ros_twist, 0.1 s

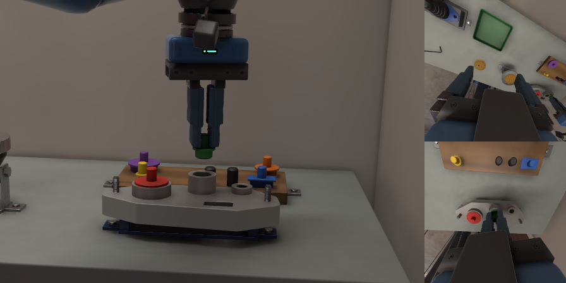R 326 -456 114, 0 0 -100, 0 -100 0, 12. L 531 -68 272, 0 0 -100, 0 -100 0, 94. Camera -465 -317 293, 96 -18 -23, -18 -98 3

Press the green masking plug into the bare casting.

right_twist: {linear: {x: -0.033, y: 0.010, z: -0.013}, angular: {x: 0.00, y: 0.00, z: 0.00}}
right_gripper: {position: 0.001}
left_twist: {linear: {x: 0.000, y: 0.000, z: 0.000}, angular: {x: 0.00, y: 0.00, z: 0.00}}
left_gripper: {position: 0.094}
